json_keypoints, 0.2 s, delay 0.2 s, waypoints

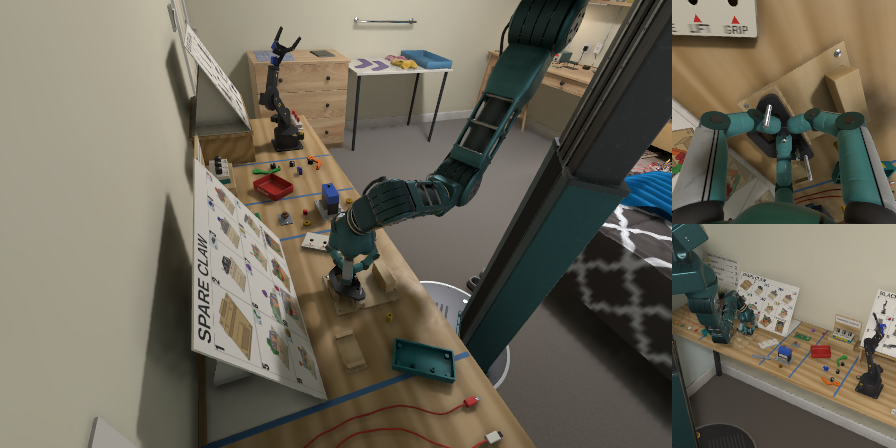R 314 372 42, -2 -1 -100, -95 31 1, 10, tips 0 -13 135, 11 6 136, -12 7 136. Base. Camera 190 814 565, 27 -72 -64, -92 -38 5
{"arm": {"points": [315.9, 372.3, 161.6, 328.2, 367.0, 41.4, 299.9, 376.3, 41.8], "thumb": [0.0, -13.2, 135.5], "index": [11.2, 6.5, 135.9], "middle": [-11.7, 6.7, 135.9]}, "base": [0.0, 0.0, 0.000]}

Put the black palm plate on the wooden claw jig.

{"arm": {"points": [315.2, 372.8, 157.2, 323.7, 370.0, 37.1, 304.7, 376.4, 37.3], "thumb": [0.0, -6.4, 130.5], "index": [0.2, -0.5, 126.9], "middle": [-0.7, -0.2, 127.8]}}
